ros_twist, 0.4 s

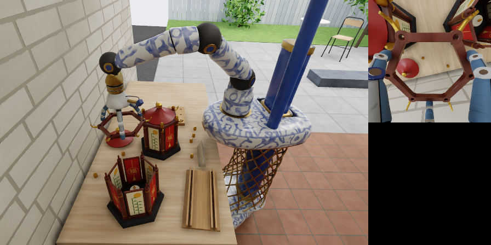R 599 119 245, -1 -1 -100, 82 58 -1, 142, tips 0 -87 143, 74 42 145, -75 43 144. Base. Camera 485 822 765, -16 -79 -60, -99 17 4

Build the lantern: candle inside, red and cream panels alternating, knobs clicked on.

twist: {linear: {x: 0.000, y: 0.001, z: 0.001}, angular: {x: 0.00, y: 0.00, z: 0.00}}
gripper: {position: 0.141}
thumb: {thumb_x: -0.001, thumb_y: 0.002, thumb_z: 0.000}
index: {index_x: 0.000, index_y: 0.000, index_z: 0.000}
middle: {middle_x: 0.000, middle_y: 0.000, middle_z: 0.000}
cmd_vel: {linear: {x: -0.015, y: 0.073}, angular: {z: 0.001}}
